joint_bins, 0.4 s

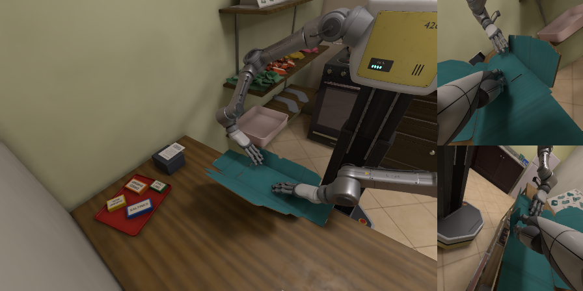R joints 1 64 -28 99 98 -59 -81, 400 -437 872, 0 0 -100, 8 100 0, 40, tips 30 104 101, 29 155 104, 5 165 110, -19 156 105. L joints 43 21 -84 87 57 -28 -16, 476 -106 833, 1 -14 -99, -3 99 -14, 36, tips 32 -108 96, 29 -155 105, 4 -166 109, -19 -156 105. Torso joints 932. Base. Camera 1059 24 1599, -56 -54 -63, -65 75 -7

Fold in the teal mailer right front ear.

111 149 148 153 136 144 162 98 128 128 128 128 128 128 128 128 128 128 128 128 128 128 128 128 128 128 128 52 128 128 128 128 128 128 129 129 129 128 128 128 128 128 128 128
